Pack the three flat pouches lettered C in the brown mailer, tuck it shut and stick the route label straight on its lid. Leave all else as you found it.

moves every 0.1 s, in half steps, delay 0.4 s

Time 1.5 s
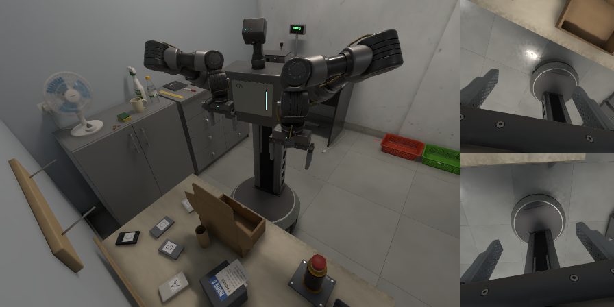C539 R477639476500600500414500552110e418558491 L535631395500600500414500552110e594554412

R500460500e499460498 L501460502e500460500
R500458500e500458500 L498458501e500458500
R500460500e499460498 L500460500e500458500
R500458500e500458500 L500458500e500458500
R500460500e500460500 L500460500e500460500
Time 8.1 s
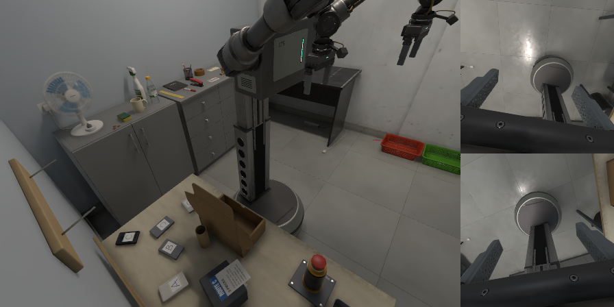C539 R570594454500600500421500438110e536512403 L667586479500600500421500438110e672508540

R497500497 B523498426
L496498499 B525498423
R496500499 B525498423
B525498419
B525498419
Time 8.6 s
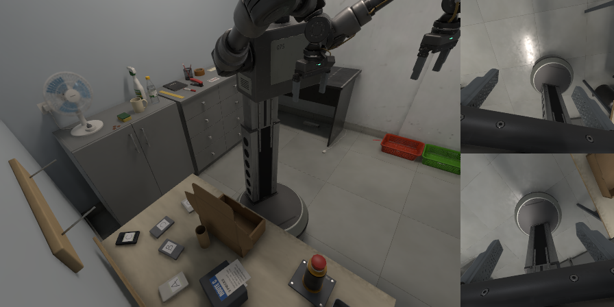C539 R558594438500600500409500459110e512512397 L658586438500600500409500459110e678508497

B525498421
B525498422
B523498426
B523498428
B521498434
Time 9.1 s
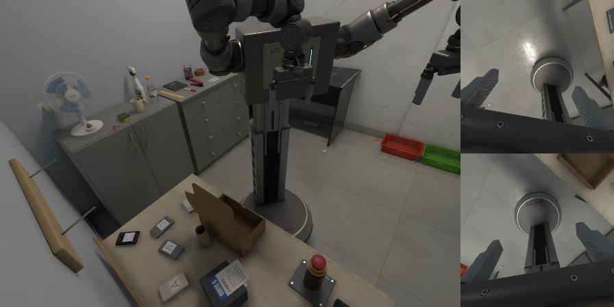C539 R537594423500600500401500489110e482512398 L632586393500600500401500489110e669508442

B520498438
B517498444
B515499451
B513499458
L504498504 B511499465
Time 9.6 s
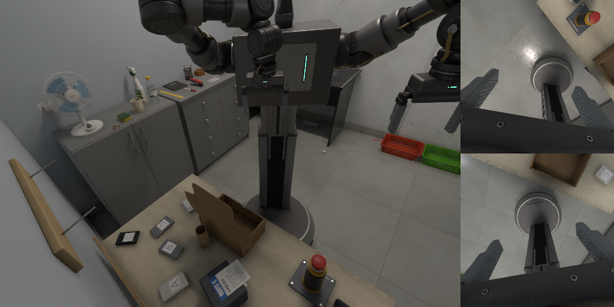C539 R515594415500600500401500517110e454512406 L597586360500600500402500517110e647508397

B508499472
B506499481
R504498501 L504500501 B503499489
L504500501
hold
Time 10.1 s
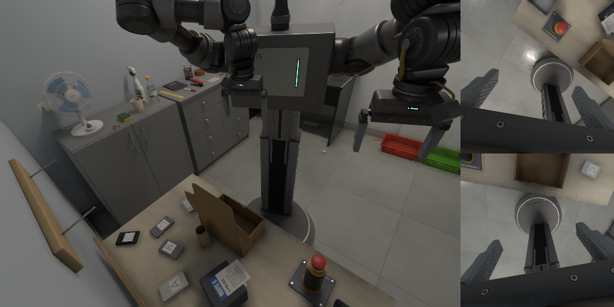C539 R500594413500600500406500535110e439512416 L571585344500600500406500535110e627508372

R502500502
hold
hold
hold
hold
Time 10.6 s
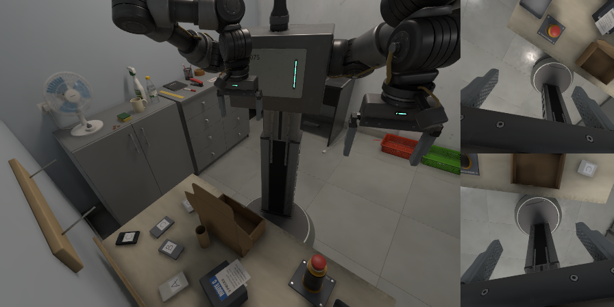C539 R497594413500600500408500538110e436512418 L566586342500600500408500538110e622508367

hold
hold
B500500500 E493503
E470513
E439527
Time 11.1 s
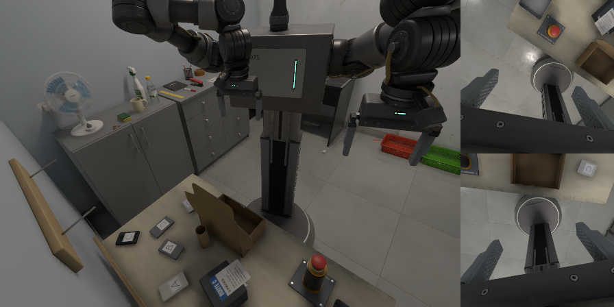C539 R497594413500600500408500538110e436512418 L566586342500600500408500538110e622508367

E412539
E404543
E418537
E448523
hold
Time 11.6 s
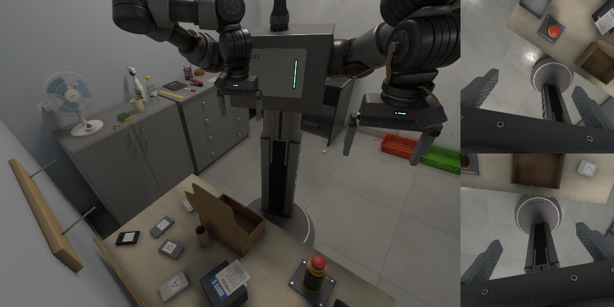C539 R497594413500600500408500538110e436512418 L566586342500600500408500538110e622508367

hold
hold
hold
hold
hold
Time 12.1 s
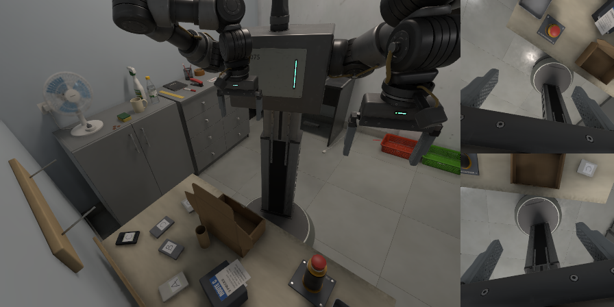C539 R497594414500600500408500538110e436512418 L566585342500600500408500538110e622508367

R500502500 L500502500
R500512500e500512500 L500510500e500512500
R500528500e500528500 L500526500e500528500
R500542500e500540500 L500542500e500540500
R500550500e500548497 L500552500e500546497
R500552500e501550494 L500552500e500548497
R500544500e500546497 L500546500e502544499
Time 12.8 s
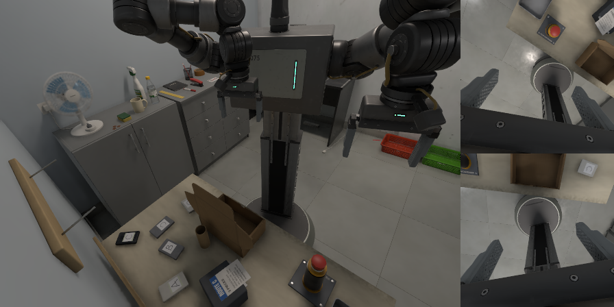C539 R497596414500600500408500538110e436513418 L566587342500600500408500538110e622509367

R500536500e500538503 L500538500e500540500
R498526501e499530508 L501526502e499534506
hold
hold
R501500502 L498498501
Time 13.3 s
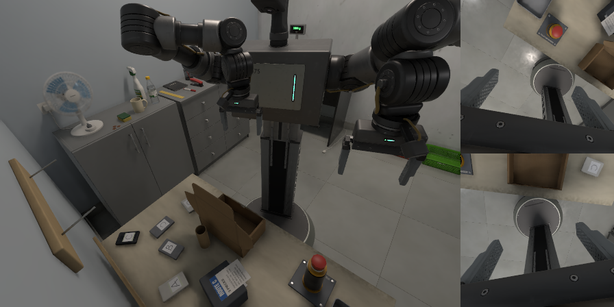C539 R497609413500600500408500538110e436526417 L566601342500600500408500538110e622521367

hold
hold
hold
L505500496498500501500
L514500492497502502500
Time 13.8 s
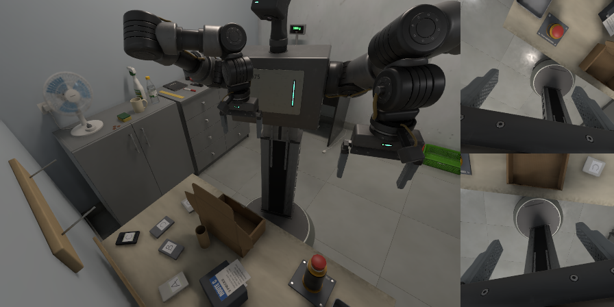C539 R497611414500600500408500538110e436529418 L566602342500600500408500538110e622525367

L529500485494502505500
L543500477492504509500e551504521
L556502472489504511500e566506530
L567504469487506513500e577516534
L572510469485508514500e586526537
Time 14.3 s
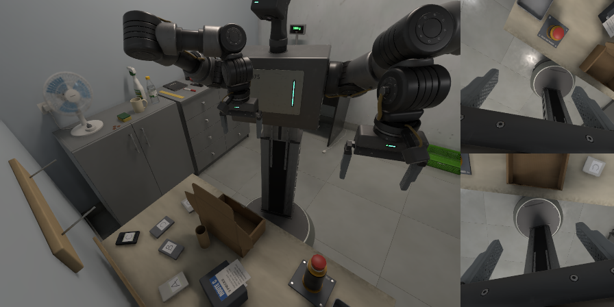C539 R497611414500600500408500538110e436529418 L568603340499600498408500539110e624525368

L575518470483508518500e594536544
L573526474482510519500e598550548
L570536479480512520500e599566550
L560546486479514521500e597582551
L544556491478516524500e589594550
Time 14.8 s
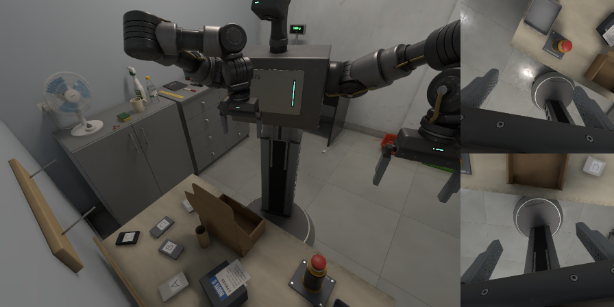C539 R497611414500600500408500538110e436529418 L585604332487598487411494545110e642529375

L524564494477518526500e577612544
L500568497475518527500e561622536
L474568502474518525500e548630529
L452560504476518524500e531630517
Re500500500 L432556507476520524500e512632509
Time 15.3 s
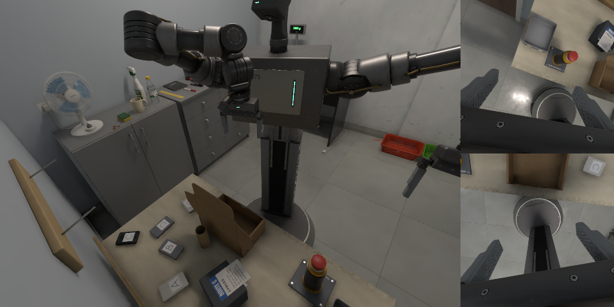C539 R497611414500600500408500538110e436529418 L601618328461588471421484560110e672555391

L417546511476520524500
L405530510476520524500
L401526516477518523500e474610490
L404514516479516519500e472590486
L412504517482514516500e468574484
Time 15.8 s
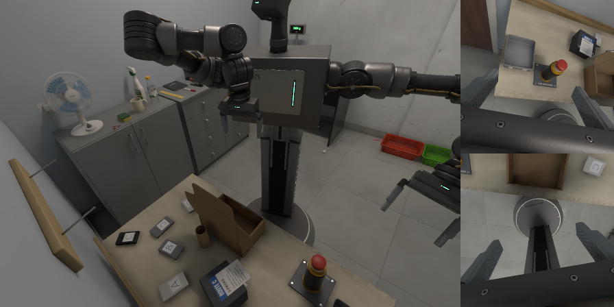C539 R497611414500600500408500538110e436529418 L589633329439570463436483575110e679582395

L421498518484514515500e468562484
L433496518487512513500e473550488
L450494513490508510500e477536490
L469496509494504505500e484522492
L486498505497502502500e493508498
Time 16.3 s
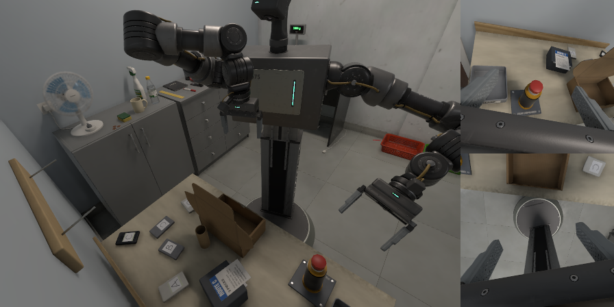C539 R497611414500600500408500538110e436529418 L564637333422550462451489587110e672610392

hold
hold
hold
R482544496498508501500e493508498 L464518512499532496460
R462588494497514502500e486532485 L427536526500564493460
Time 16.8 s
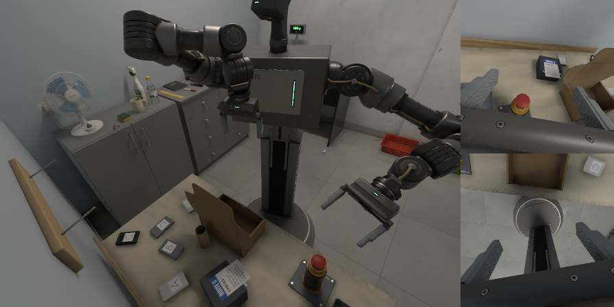C539 R497611414500600500408500538110e436529418 L554636336417542464457492590110e667618389

R451604492496516501500e484542482 L412540527500576493460
R448604492496516501500e480552477 L417540526498578491460
R448598497496516501500e476568476 L431536525495576491460
R447598503494514502500e469578476 L440532524494572492463e380468406
R442594507495512504500e473564485 L431536512495556494500e381458418
